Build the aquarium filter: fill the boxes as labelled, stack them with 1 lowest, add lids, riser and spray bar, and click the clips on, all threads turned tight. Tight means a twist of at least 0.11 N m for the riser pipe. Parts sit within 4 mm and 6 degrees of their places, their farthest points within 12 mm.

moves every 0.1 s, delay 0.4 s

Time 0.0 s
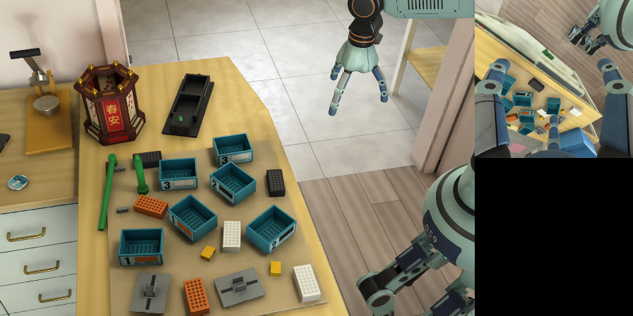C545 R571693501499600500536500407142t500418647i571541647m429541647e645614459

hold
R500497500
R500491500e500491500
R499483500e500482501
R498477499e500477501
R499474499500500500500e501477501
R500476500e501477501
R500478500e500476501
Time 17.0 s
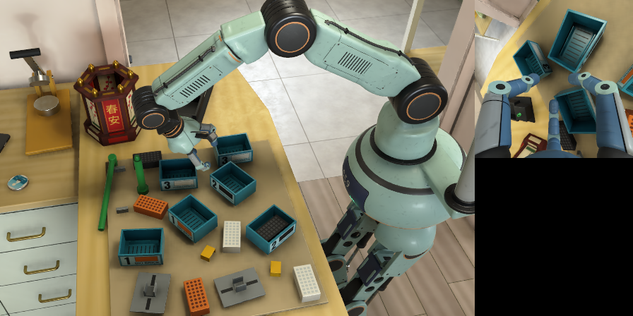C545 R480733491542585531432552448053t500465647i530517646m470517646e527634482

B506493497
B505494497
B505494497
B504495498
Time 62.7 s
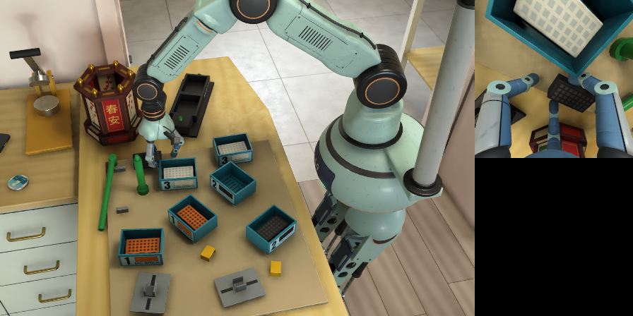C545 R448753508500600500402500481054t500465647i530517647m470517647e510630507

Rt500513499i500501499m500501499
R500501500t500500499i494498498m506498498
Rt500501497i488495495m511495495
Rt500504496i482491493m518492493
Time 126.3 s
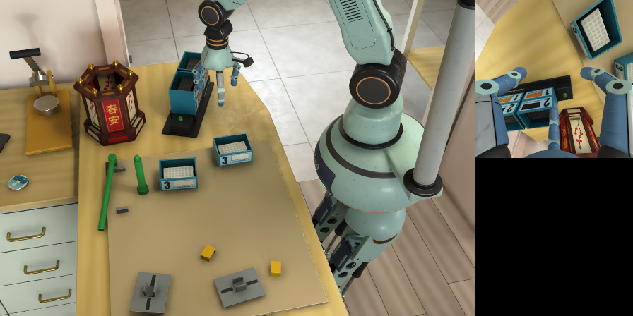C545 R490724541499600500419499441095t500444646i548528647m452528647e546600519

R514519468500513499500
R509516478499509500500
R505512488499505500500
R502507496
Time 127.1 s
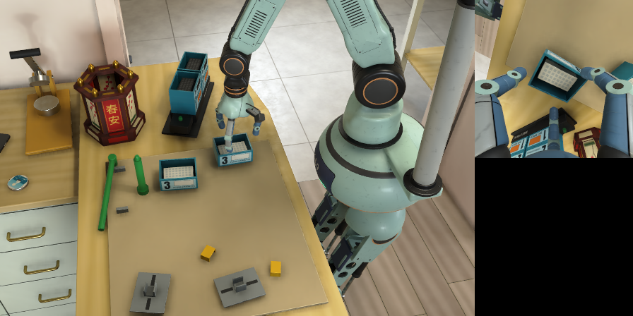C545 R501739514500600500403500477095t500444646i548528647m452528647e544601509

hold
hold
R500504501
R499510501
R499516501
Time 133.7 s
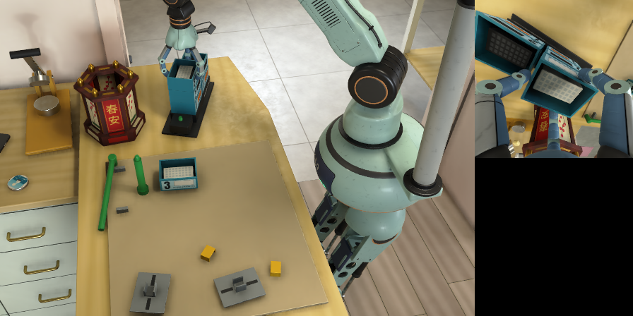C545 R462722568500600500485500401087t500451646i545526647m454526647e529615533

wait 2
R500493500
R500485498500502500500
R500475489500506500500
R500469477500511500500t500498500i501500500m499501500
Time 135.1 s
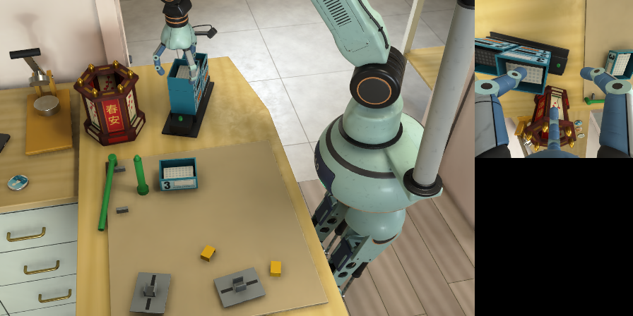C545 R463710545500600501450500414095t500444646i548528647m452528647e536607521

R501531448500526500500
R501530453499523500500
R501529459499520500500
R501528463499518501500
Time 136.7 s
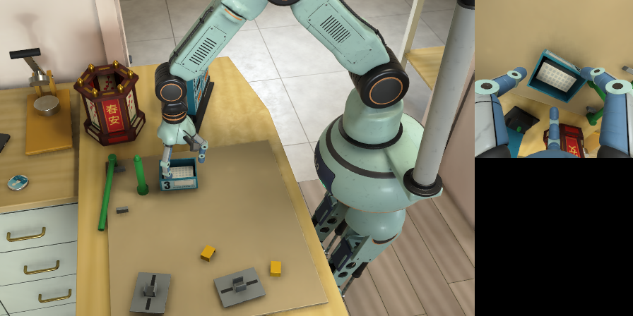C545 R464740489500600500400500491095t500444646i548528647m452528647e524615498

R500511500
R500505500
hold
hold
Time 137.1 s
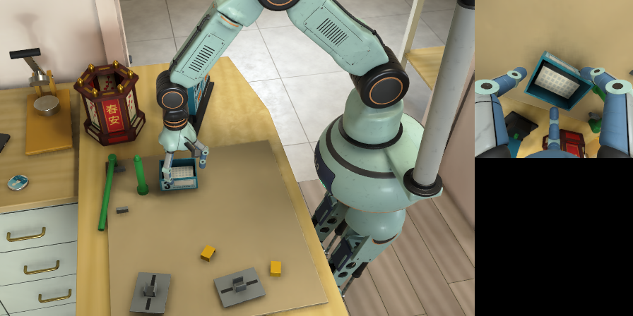C545 R465746489500600500401500490095t500444646i548528647m452528647e521618498

Rt500506500i495497500m505497500
Rt500512500i490494500m510494500
Rt500512500i490494500m510494500
Rt500511500i500501500m499500500
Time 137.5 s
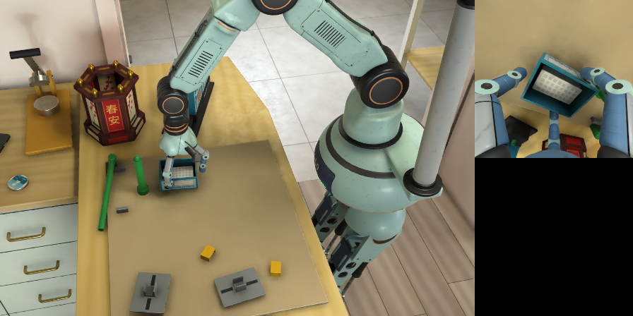C545 R465749489500600500401500490095t500444646i548528647m452528647e520620497

Rt500503499i493497499m506497499
Rt500507499i486493498m514492498
Rt500508498i479488496m522488496
Ri480490496m521491496
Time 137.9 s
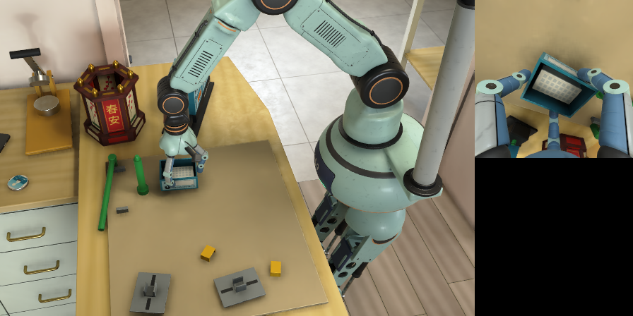C545 R465749489500600500401500490084t500452647i544525647m456525647e520620497

Ri480492497m520493497
Ri480493497
hold
R500499501i480494497m520494497
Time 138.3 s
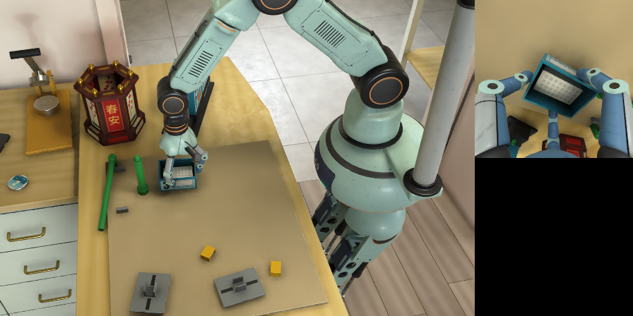C545 R465749489500600500401500490079t500455646i543523646m457523647e520620497

R500494501500499500500
R500486503500498500500
R500474512500496500500
R500464522500492500500
R500457534500488500500i479494497m521494497
R501454543500485500500
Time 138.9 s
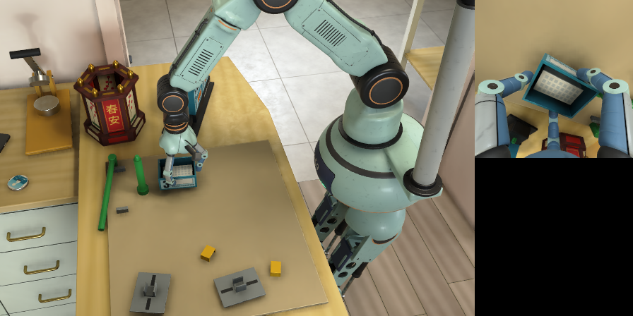C545 R465747490500600500401500489079t500456646i543523647m457524647e520619498

R501454547500484500500
R500454550500483500500
R500456552500482499500
R501458552501482499500
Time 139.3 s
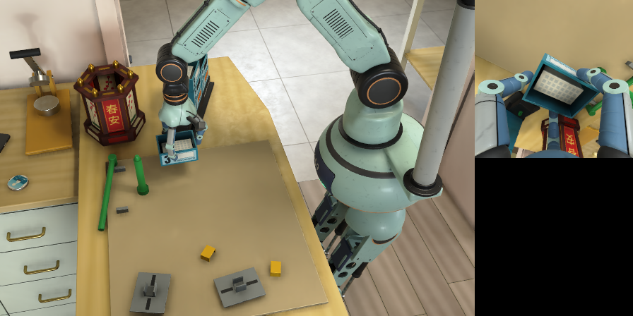C545 R465731501500600500403500475079t500456646i543523647m457524647e528611503

R501461554501481500500i479495496m521495496
R501465556500480500500
R501469560500479500500
R500474562501478500500t500507499i479495497
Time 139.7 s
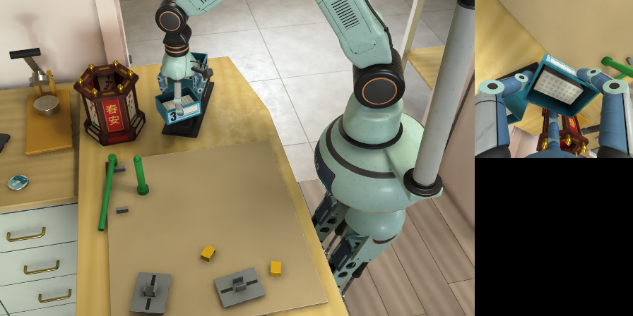C545 R465711524500600499413500450079t500456646i543524647m457524647e538604511

R500480564501477500500t500506499
R501487564501477499500
R502494567500477500500m521495496
R501504564500478500500
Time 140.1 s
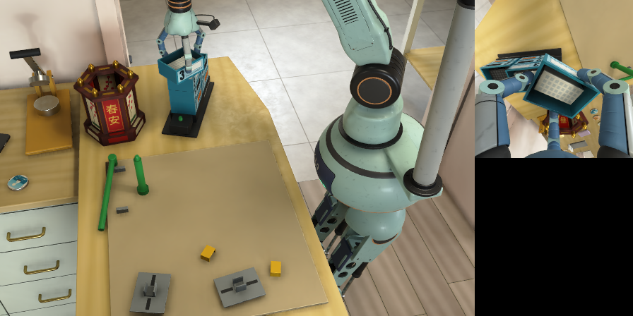C545 R466696549500600499433499426079t500457646i543524647m457525647e542603519

R501520559501479500500
R501536549501482500500m521495497
R500543530501489500500
R500544514501494501500t500505500i478495497
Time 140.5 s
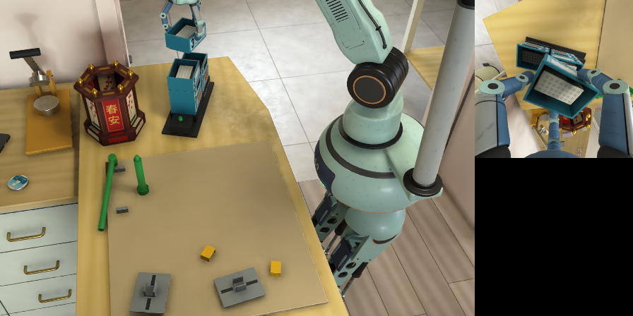C545 R467691577500600499462499408079t500457646i543525647m457525647e538608531

R499532503
R500521499
R500512499500500500500i478495496
R500507500m522496497
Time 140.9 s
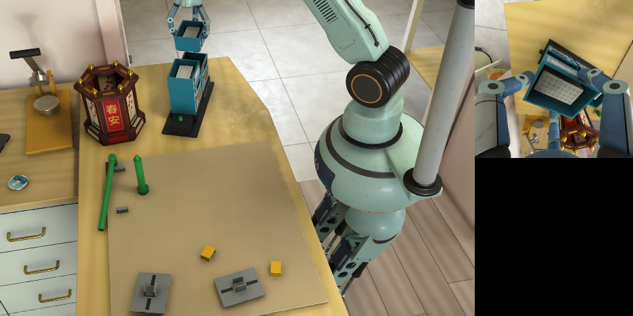C545 R467707596501600499483500401079t500457646i543525647m457525647e532618544

Rt500504499
hold
R500500499i478496496
hold
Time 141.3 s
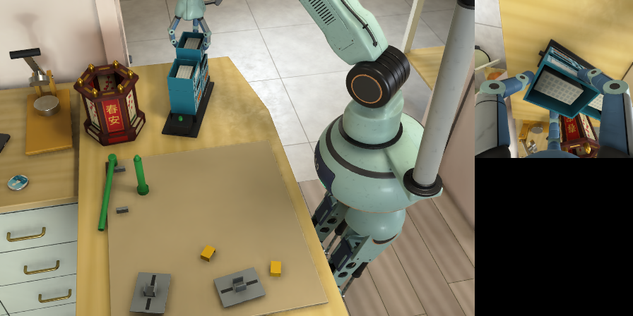C545 R467715596500600500484500401079t500457647i543525647m457525647e530621546

hold
hold
R500503499
R500507498501501499500
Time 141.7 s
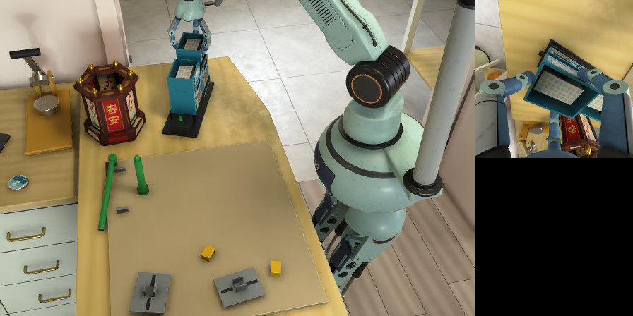C545 R467715596500600500484500401079t500457646i543525647m457526647e530621546

R499510498
R499511499500501500500
R500510500
R501507501
R500503500
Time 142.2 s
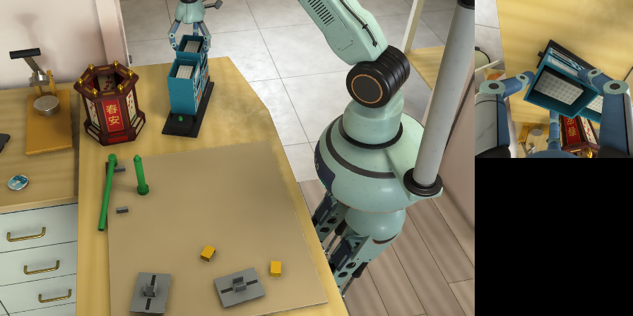C545 R467718595501600500484501401079t500457646i543526647m457526647e529621546

hold
hold
hold
Rt500502500i489497499m511497499
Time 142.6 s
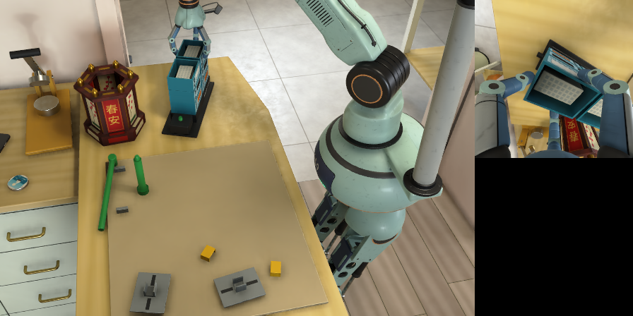C545 R467721595501600500483500401079t500457646i543526647m457526647e528623547

Rt500499500i500500501m500500501
Rt500498500i502501500m498501500
Rt500496500i503502500m497502500
Rt500490500i505503499m495503499
Rm495503499
Ri501501500m498500500
Ri499499500m501499500
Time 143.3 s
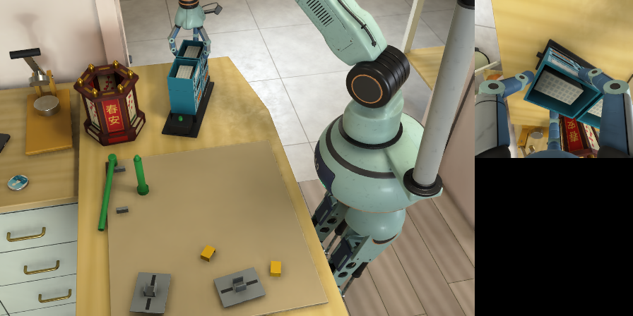C545 R467721595501600500483500401083t500456646i545526647m455526647e528623547

hold
Rm502499500
hold
hold
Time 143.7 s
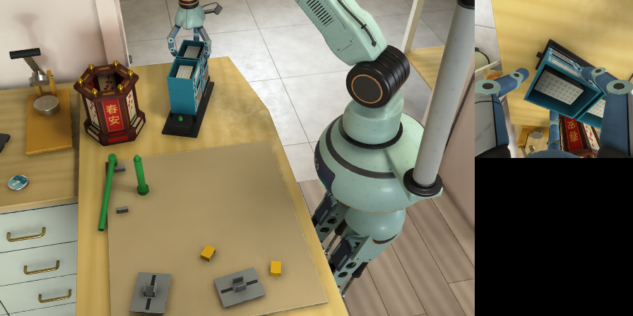C545 R467721595501600500483500401095t500446646i548528647m451528646e528623547

R500494500
R501486498500499500500
R502476490500496500500
R504469478500493500500t500498500i501500500m499501500
R507475462500489500500
R509486450500485500500
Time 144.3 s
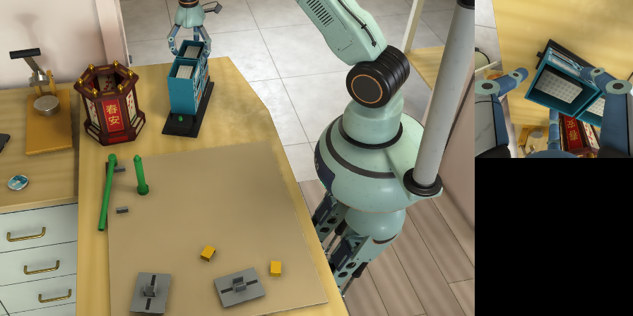C545 R467720595501600500483500401093t500446646i548528646m453527646e529623547

R510496443500482499500m499500500
R511502440499481499500
R511505438499480500500
R512505436499479500500
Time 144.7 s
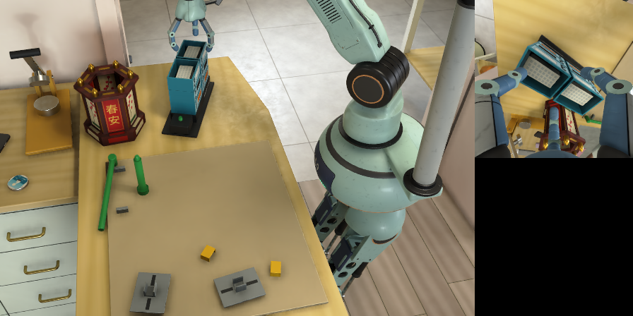C545 R469709583500600501497501400095t500445646i548527646m452528647e534614539

R512505435499480499500
R511506436499480499500
R511507436499480500500
R512508434499479500500
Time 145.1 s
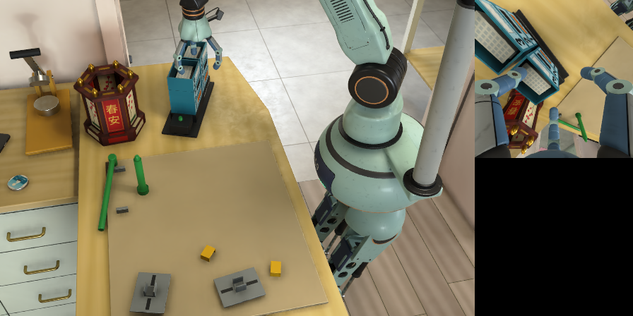C545 R474710556500600501526501404095t500444646i548527646m452528647e541605525

R512509434499479500500
R511510436499480500500
R511511437498481499500
R511512436498480499500
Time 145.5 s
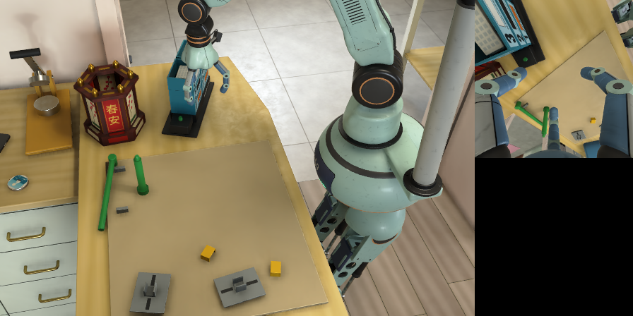C545 R479713527500600501554501416095t500444646i548527646m452528647e547600514

R511514434499479500500
R511515434499480500500
R511515436499481500500
R511516436499480500500
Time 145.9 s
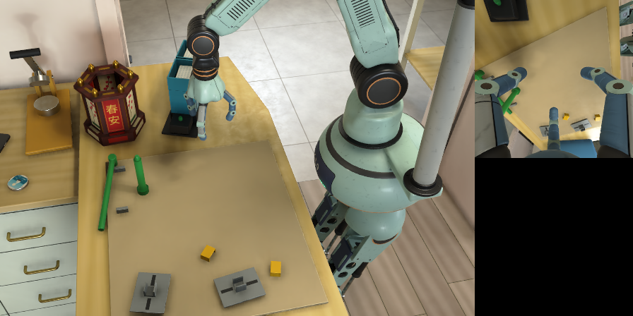C545 R484717499501600501577500437095t500444646i548527646m452528647e549598504

R511517437498480500500
R511519436498480500500
R510519438499481500500
R510519438499481499500
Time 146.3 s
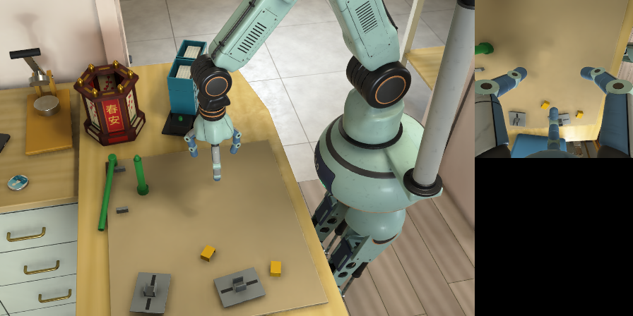C545 R490724471500600502593500463095t500444646i548527646m452528647e547600494

R510518439499481499500
R509517444499483500500
R509516449499485500500
R508516454499486500500
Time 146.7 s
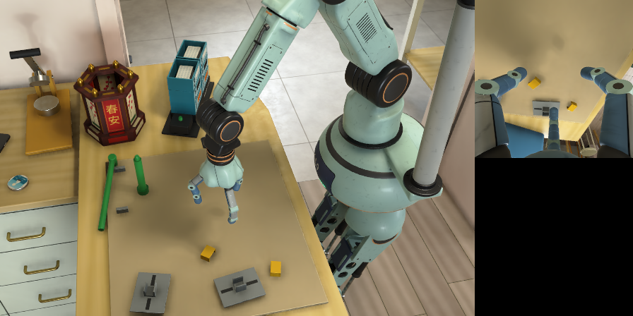C545 R495732443500600501600500493095t500444646i548527646m452528647e543606481

R506515458499487500500
R506516462499488500500
R504514475499492500500
R503511486499496500500
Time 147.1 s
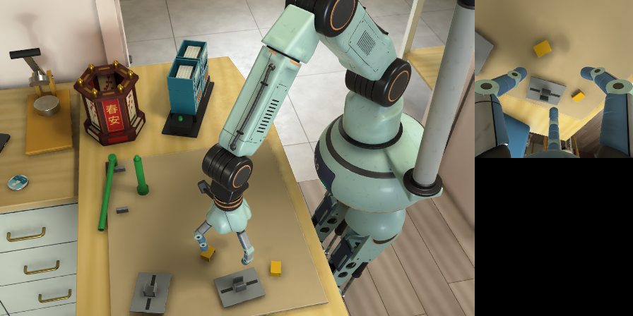C545 R499739420501600501598499518095t500444646i548527646m452528647e540614466

R501506495
hold
R499501500
hold
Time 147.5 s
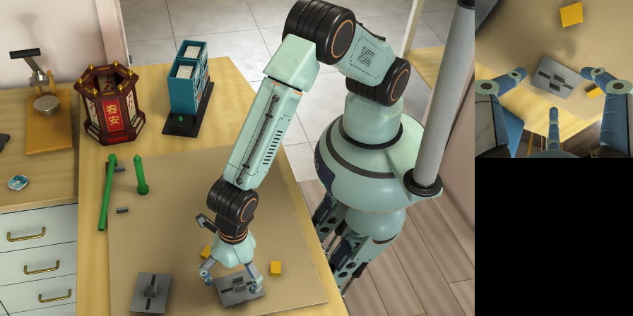C545 R501745406500600501594499533095t500444646i548527646m452528647e539622456

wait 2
R502505500500499500500
R503511499
R502518499
R501522500
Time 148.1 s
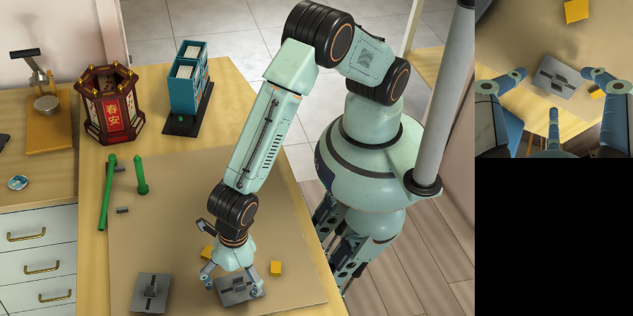C545 R501746405500600500594500533095t500444646i548527646m452528647e539624454

R500519500
R500512500
R500505500
hold
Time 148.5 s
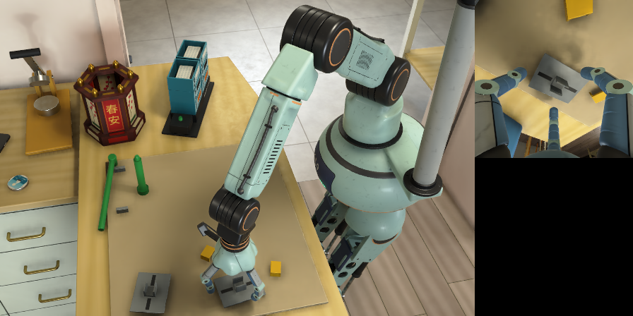C545 R502751405500600500594499534095t500444646i548527646m452528647e538626453

hold
Rt500512500i489494500m511494500
hold
Rt500511500i489494500m511494500
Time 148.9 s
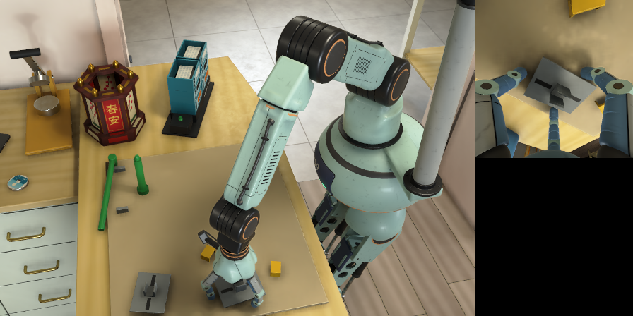C545 R502756405500600500594499534095t500444646i548527646m452528646e536629451

R500501500t500499500i498500500m502499500
Rt500504499i491496499m509496499
Rt500510498i484492497m516492498
Rt500514498i480490496m520490497
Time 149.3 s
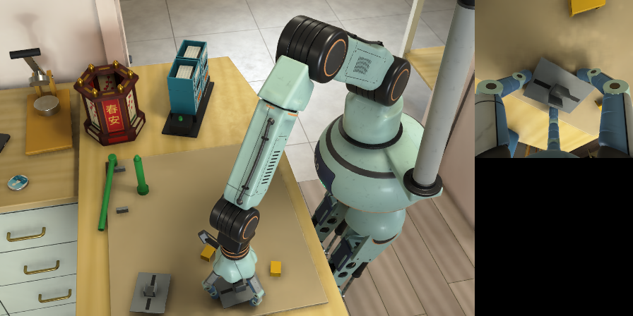C545 R502756405501600500594499534083t500453647i544524647m455525647e536629451

Rt500512498
Rm520490497
Ri481492497
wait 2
R499494501500500501500
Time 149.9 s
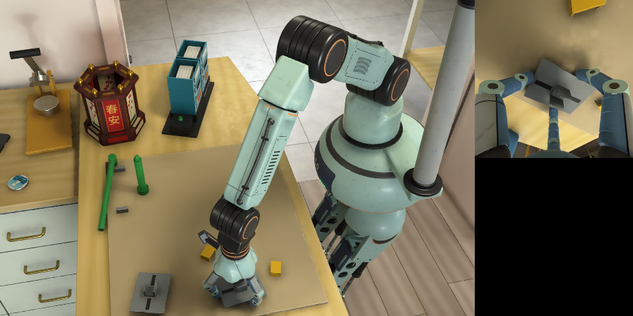C545 R502756405501600500594499534079t500456646i542523646m456525646e536629451

R499487505500501501500i481493497m520491497
R497478516500505500500i480493497m522492497
R495472529500509500500
R491469542500513500500
R490470551500516500500
